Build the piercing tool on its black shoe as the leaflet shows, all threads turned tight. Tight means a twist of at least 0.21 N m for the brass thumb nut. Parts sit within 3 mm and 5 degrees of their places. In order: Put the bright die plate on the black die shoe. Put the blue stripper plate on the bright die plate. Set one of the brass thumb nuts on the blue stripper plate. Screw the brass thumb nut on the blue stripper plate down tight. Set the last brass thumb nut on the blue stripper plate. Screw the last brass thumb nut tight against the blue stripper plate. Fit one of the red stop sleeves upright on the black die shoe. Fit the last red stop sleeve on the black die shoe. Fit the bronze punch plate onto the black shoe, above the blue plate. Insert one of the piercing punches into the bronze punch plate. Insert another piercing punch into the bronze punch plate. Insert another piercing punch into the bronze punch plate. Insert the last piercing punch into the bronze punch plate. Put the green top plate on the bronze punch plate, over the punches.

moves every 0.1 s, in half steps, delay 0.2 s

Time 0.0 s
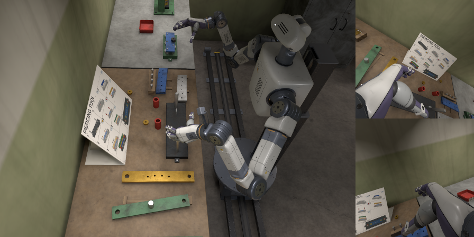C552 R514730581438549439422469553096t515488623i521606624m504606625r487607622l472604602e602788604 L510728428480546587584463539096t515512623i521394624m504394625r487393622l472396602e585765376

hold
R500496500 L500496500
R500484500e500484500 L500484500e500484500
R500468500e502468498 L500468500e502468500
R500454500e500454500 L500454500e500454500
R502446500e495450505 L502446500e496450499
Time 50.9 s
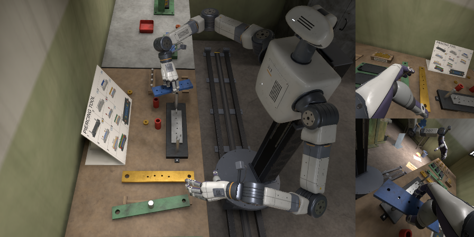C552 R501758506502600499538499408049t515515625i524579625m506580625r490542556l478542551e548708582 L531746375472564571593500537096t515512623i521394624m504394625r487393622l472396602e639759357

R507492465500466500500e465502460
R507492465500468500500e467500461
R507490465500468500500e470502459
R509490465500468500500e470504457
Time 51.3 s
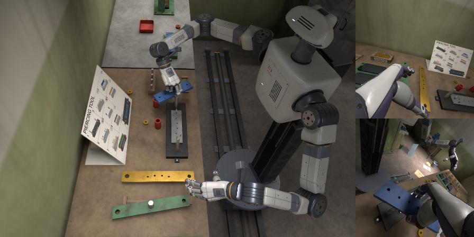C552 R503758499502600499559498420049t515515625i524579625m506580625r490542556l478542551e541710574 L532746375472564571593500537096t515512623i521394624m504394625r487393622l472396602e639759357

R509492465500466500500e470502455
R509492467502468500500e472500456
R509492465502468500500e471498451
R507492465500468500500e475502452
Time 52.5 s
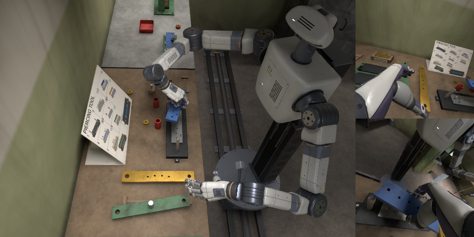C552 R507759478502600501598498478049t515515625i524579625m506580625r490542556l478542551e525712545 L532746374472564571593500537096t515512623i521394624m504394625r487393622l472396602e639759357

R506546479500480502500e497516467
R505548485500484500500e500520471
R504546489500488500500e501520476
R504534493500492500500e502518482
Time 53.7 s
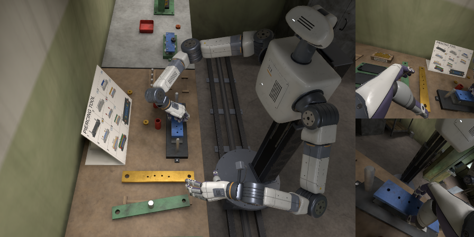C552 R508778470501600502600499503049t515515625i524579625m506580625r490542556l478542551e524719532 L532746374472564571593500537096t515512623i521394624m504394625r487393622l472396602e639759357

hold
hold
hold
R502490500
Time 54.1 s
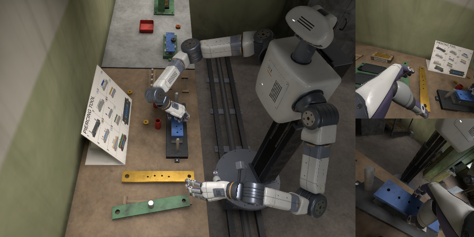C552 R508778470501600502600499503049t515515625i524579625m506580625r490542556l478542551e524720532 L532746374472564571593500537096t515512623i521394624m504394625r487393622l472396602e639759357

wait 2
R502492500
hold
R502494498
R503498496
R503502496t503546483m500476493r500501500
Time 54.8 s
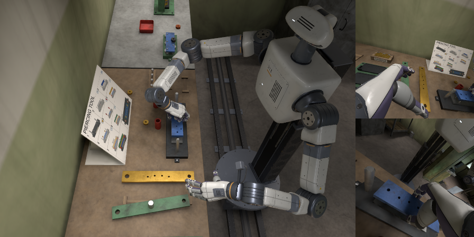C552 R508778470501600502600499503049t515515625i524579625m506580625r490542556l478542551e524719532 L532746374472564571593500537096t515512623i521394624m504394625r487393622l472396602e639759357

R502506498
R502506498
R502506500
R502506500
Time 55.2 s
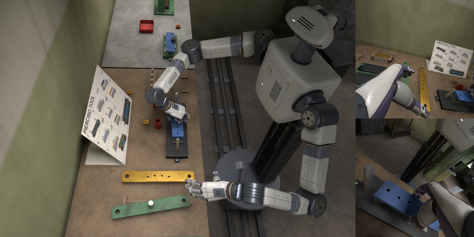C552 R508780470501600502600499503049t513515624i524579625m507580626r490543556l478542551e525721532 L532746374472564571593500537096t515512623i521394624m504394625r487393622l472396602e639759357

R502506500
R500506500
hold
Rt506546482
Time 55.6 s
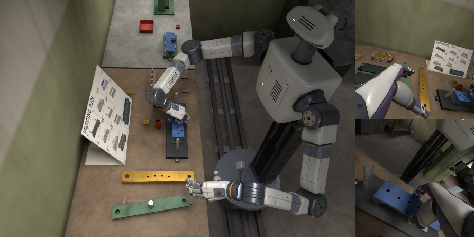C552 R509780470501600502600499503049t513515624i524579625m507580626r490543556l478542551e525721531 L532746374472564571593500537096t515512623i521394624m504394625r487393622l472396602e639759357

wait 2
R500500502
R500494502
R500486500
R502480500
R502478500t507546483i497475494m499475492
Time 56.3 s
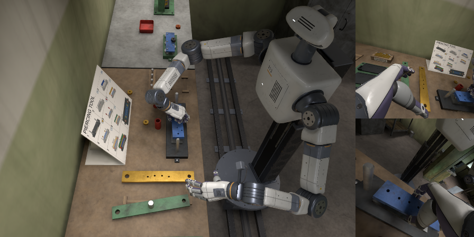C552 R508780470501600502600499503049t513515624i524579625m507580626r490543556l478542551e525721531 L532746374472564572593500537096t515512623i521394624m504394625r487393622l472396602e639759357

R502480500
hold
hold
hold
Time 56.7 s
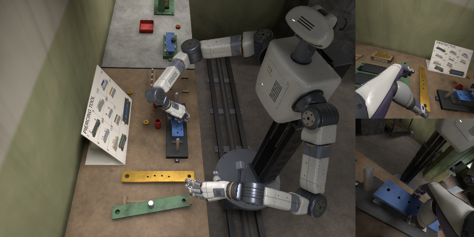C552 R508778470501600502600499503050t516515624i524579625m507580626r490543556l478542551e525720532 L532746374472564571593500537096t515512623i521394624m504394625r487393622l472396602e639759357

R500494498
R500496498498502500500
R502502498
R502504498e500502498
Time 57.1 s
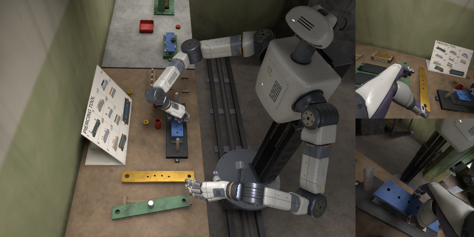C552 R508778470501600502600499502050t516515624i524579625m507579626r490543556l478542551e525720532 L532746374472564571593500537096t515512623i521394624m504394625r487393622l472396602e639759357

R502506498e500500498
R500506498e500500498
R502504500e500500500
R502500500
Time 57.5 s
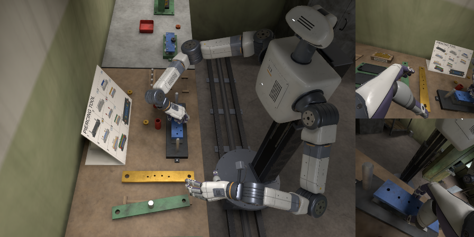C552 R508780470501600501600499502050t516515624i524579625m507579626r490543556l478542551e525721532 L532746374472564571593500537096t515512623i521394624m504394625r487393622l472396602e639759357

hold
hold
hold
R500494500
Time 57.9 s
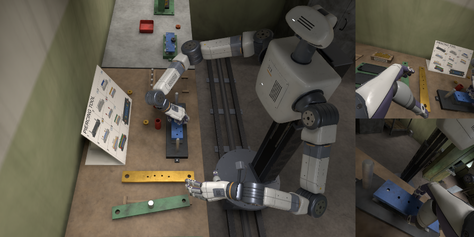C552 R508782470501600501600499502050t516515624i524579625m507579626r490543556l478542551e525721531 L532746374472564571593500537096t515512623i521394624m504394625r487393622l472396602e639759357

R500498500500498500500
R502508500
R502514500
R502516500
R502512498
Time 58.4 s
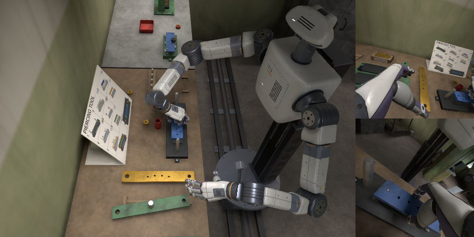C552 R508783470501600501600499503050t516515624i524579625m507579626r490543556l478542551e525722531 L532746374472564571593500537096t515512623i521394624m504394625r487393622l472396602e639759357

R502508498
R500502498
hold
hold
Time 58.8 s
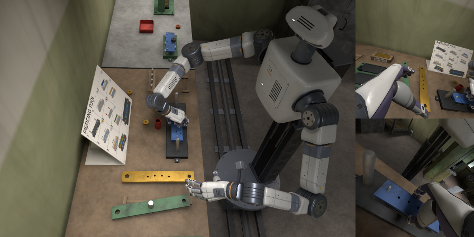C552 R508788470502600501600498503050t516515624i524579625m507579626r490543556l478542551e526724530 L532746374472564571593500537096t515512623i521394624m504394625r487393622l472396602e639759357

R502492500
hold
R502498500t503536490i498481497m499481495
Rt501513499i499493500m500493499
Rt500499500i500501500m500501500
Rt500497500i500503500m500503500
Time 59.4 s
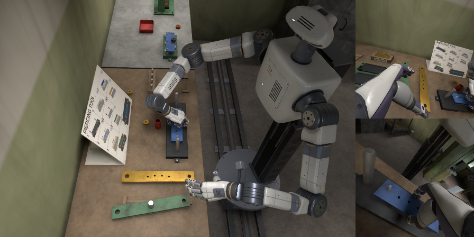C552 R508788470501600501600499503050t516515624i524579625m507580626r490543556l478542551e526724530 L532746374472564571593500537096t515512623i521394624m504394625r487393622l472396602e639759357

Rt500496500i500505500m500505500
Rt500486499i500515500m500514499r500498503l501498502
Rt500489499i500510499m500510499r500499503l500499503
Rt499495499i500503499m499503499r500498507l501498506
